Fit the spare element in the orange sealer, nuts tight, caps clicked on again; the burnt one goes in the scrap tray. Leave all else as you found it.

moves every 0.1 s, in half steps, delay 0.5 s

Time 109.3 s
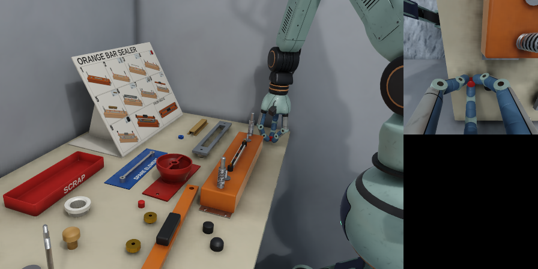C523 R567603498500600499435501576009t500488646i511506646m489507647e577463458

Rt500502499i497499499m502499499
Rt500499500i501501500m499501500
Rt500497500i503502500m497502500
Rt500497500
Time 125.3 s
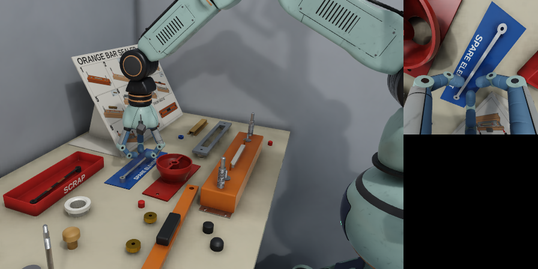C523 R468603451500600500406500533024t500479632i516509632m484509632e534487430

hold
Rt500505500i496498500m504498500
Rt500504500i496498500m504498500
Rt500503500i496498500m504498500
Rt500503500i496497500m504497500
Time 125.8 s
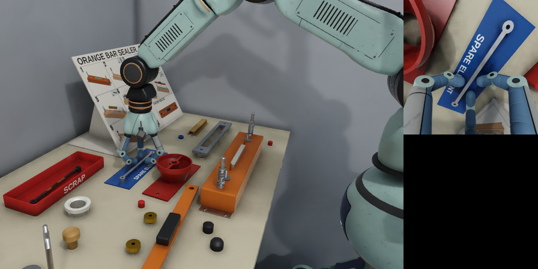C523 R468606451500600500406500533025t500479632i518510633m482510632e533489430

Rt500504500i496497500m504497500
Rt500502500i495497500m504497500
Rt500499500i495497500m505497500
Ri495497500m505497500
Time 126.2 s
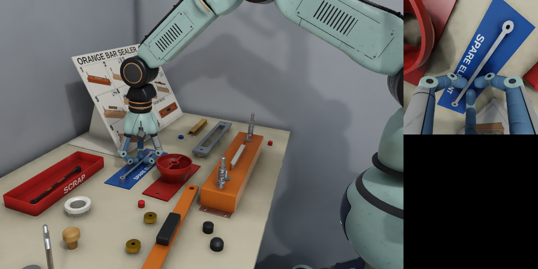C523 R468606451500600500406500533015t500485632i513508633m486508633e533489430

Rt500500499i498498499m503498499
Rt500503499i497498497m502498497
Rt500504498i496498496m503498496
hold
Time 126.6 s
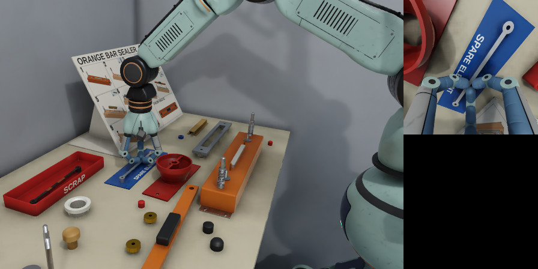C523 R468606451500600500406500533007t500488633i509506633m491506633e533489430

hold
Rt500503499
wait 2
R500484500
R504462499
R519438500
R539424501
R564430501497500497500
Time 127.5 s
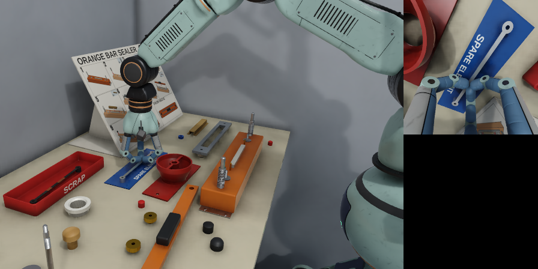C523 R468606451500600500406500533002t500488632i506504632m493504632e533489430

R582444499
R593460499498500494500
R601472499498500494500
R601484499498500494500
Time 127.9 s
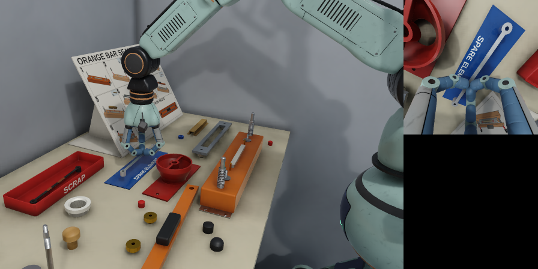C523 R470598451500600500406500533002t500488632i506504632m493504632e536482429

R604490500498500494500
R606496501498500494500
R602502500498500494500
R601508499497500492500
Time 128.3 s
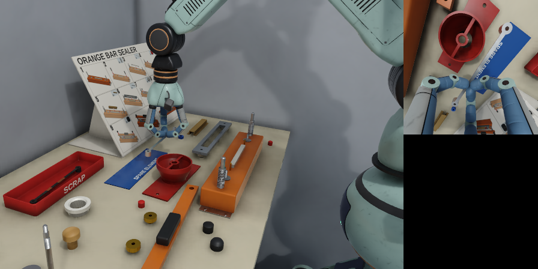C523 R487586451502600499406502533002t500488632i506504632m493504632e548466428

R597512498
R578516500499500496500
R557518499499500496500
R529514498
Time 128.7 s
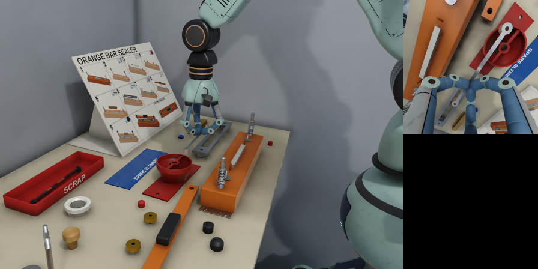C523 R510583451504600498406505533002t500488632i506504632m493504632e560456428

hold
R500500500501500497500
hold
hold
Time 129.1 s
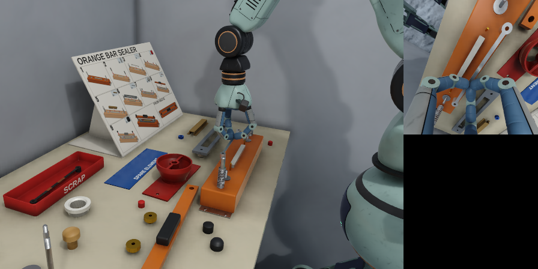C523 R530586451507600497406508533002t500488632i506504632m493504632e568451428

hold
R499502503499500504500
R499506504501500508500
R501506504500500506500
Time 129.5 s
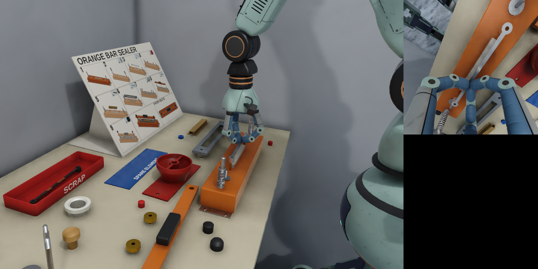C523 R534587451509600497406509533002t500488632i506504632m493504632e568451428

R501506502499498504500
R500508500
R500510500
R500500500
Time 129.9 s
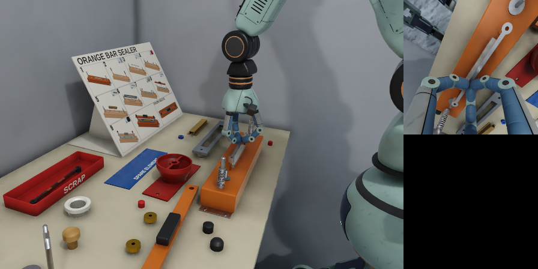C523 R534588451508600497406509533002t500488632i506504632m493504632e568451428

hold
hold
hold
hold
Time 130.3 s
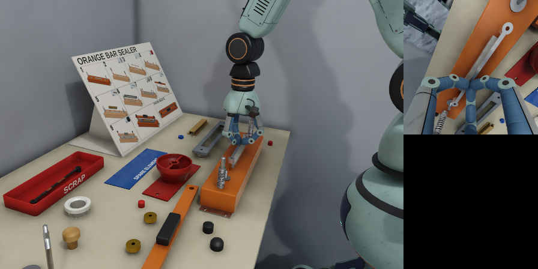C523 R534589452504600497405505532002t500488632i506504632m493504632e568452429

hold
hold
R500504500500502500500
R500506500
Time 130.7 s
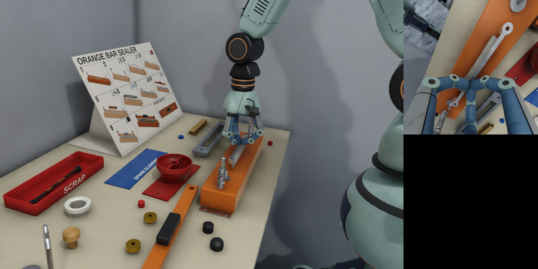C523 R534589452504600497405505532002t500488632i506504632m493504632e568452429

R500500500
hold
hold
hold
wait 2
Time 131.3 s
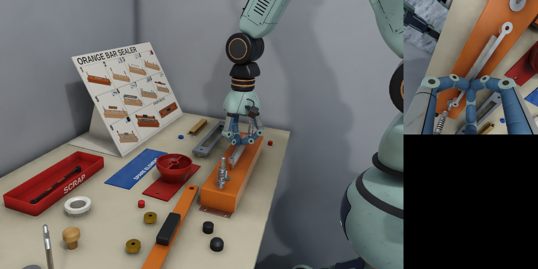C523 R534589452504600497406505533002t500488632i506505632m493504632e568452429

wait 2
R499502498
R499502496500498500500
R501502496500500500500
hold
R503500501
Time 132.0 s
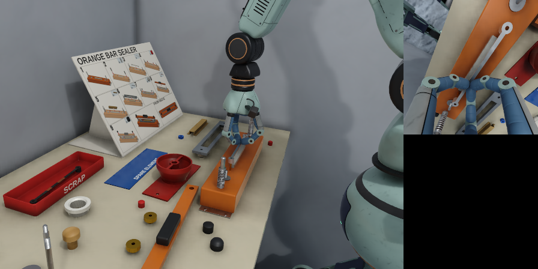C523 R534589452504600497406505533002t500488632i506504632m493504632e568452429

R505500502
R503500503
R502500506500498500500
R500500506500500500500
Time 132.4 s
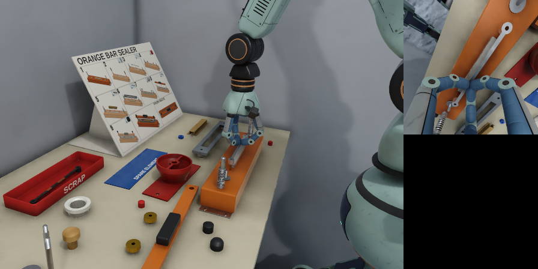C523 R534589451504600497406505532002t500488632i506504632m493504632e568452429

R498500505
R495500504
R496500501
hold
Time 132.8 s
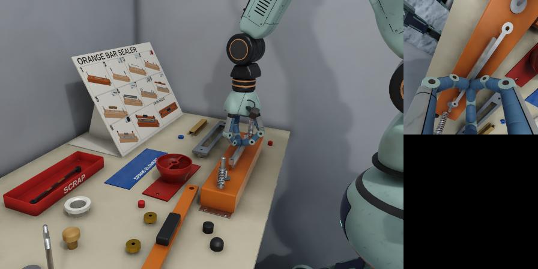C523 R535589451504600497406505533002t500488632i506504632m493504632e568452429

R500500500
hold
hold
R500502500
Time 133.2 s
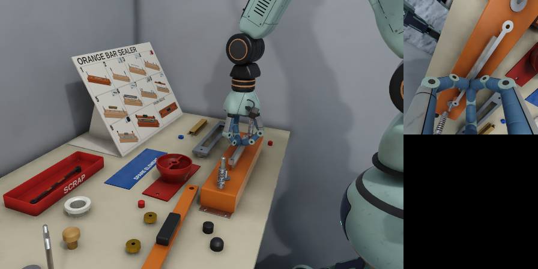C523 R534589452504600497406505533002t500488632i506504633m494504632e568452429

R500504500
R500506500
R500508500
R500510500
